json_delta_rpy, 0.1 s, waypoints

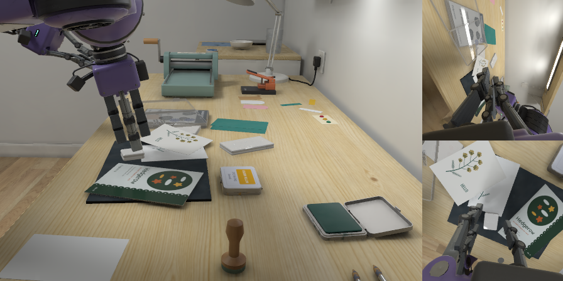R 537 -243 56, 19 -8 -98, -47 -88 -2, 56. L 575 -37 185, 55 -70 -45, 42 -23 88, 5. Camera 93 -926 337, 66 67 -34, 71 -70 1

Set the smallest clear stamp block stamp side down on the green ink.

{"right": {"position": {"x": 1.3, "y": 0.9, "z": -20.9}, "rotation": {"roll": 0.0, "pitch": -0.1, "yaw": -0.8}, "grip": 0.42}, "left": {"position": {"x": -0.4, "y": -0.2, "z": 0.4}, "rotation": {"roll": -0.3, "pitch": 0.3, "yaw": -0.3}, "grip": 0.05}}
